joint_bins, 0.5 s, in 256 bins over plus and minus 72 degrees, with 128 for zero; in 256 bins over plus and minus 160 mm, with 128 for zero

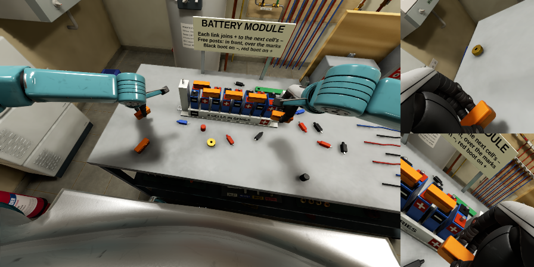R joints 78 53 -81 131 43 -91 85, 443 -201 160, -1 0 -100, 99 -16 -1, 14, tips 15 31 124, 24 60 126, 6 60 125. L joints 83 50 -103 115 41 -91 120, 466 284 65, -1 -1 -100, -68 -73 1, 15, tips 16 -33 124, 23 -63 125, 6 -62 125. Torso joints 359. Base. Camera 118 10 539, 51 7 -86, 14 -99 0

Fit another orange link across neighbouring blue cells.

128 128 128 128 128 128 128 0 128 128 128 128 128 128 128 128 128 142 108 135 140 143 114 117 0 128 128 128 128 128 128 128 128 128 127 128 128 128
